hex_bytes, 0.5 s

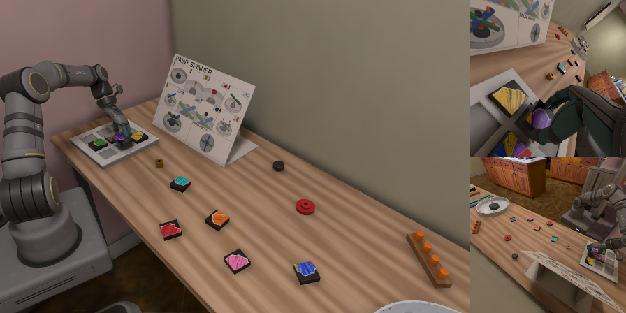R -375 661 991, -9 100 0, 73 6 -68, 44, tips 12 11 105, 17 67 105, 4 68 106. Base. Camera 1556, 1 60 80, 100 -2 0

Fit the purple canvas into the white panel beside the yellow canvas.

7FC809805800800800A4D8127FF800800800800800800800800800800
